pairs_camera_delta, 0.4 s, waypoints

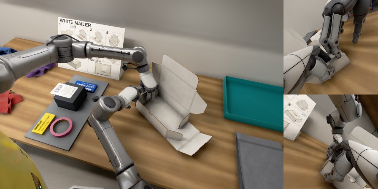R -43 25 860, 21 34 92, 58 -80 16, 65, tips 12 10 134, 25 92 135, 7 92 135, -11 44 71. L 24 10 933, -5 62 78, -57 -66 49, 5, tips 17 -41 132, 25 -63 134, 7 -62 133, -11 -47 61. Base. Camera 754, 3 -65 -76

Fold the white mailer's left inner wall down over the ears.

R: position x=+4 y=+11 z=+12 rotation rx=+0.2 ry=-0.1 rz=-0.1 grip=-1 thumb thumb_x=+0 thumb_y=+0 thumb_z=+0 index index_x=+0 index_y=+1 index_z=+0 middle middle_x=+0 middle_y=+0 middle_z=+0 ring ring_x=+0 ring_y=+0 ring_z=-1 | L: position x=+0 y=+4 z=+5 rotation rx=+0.2 ry=-0.8 rz=+0.3 grip=-5 thumb thumb_x=+4 thumb_y=-32 thumb_z=-17 index index_x=-3 index_y=+16 index_z=-7 middle middle_x=-1 middle_y=+14 middle_z=-7 ring ring_x=+0 ring_y=+1 ring_z=+0 | base forward=+0 left=+0 turn_left=+0.0
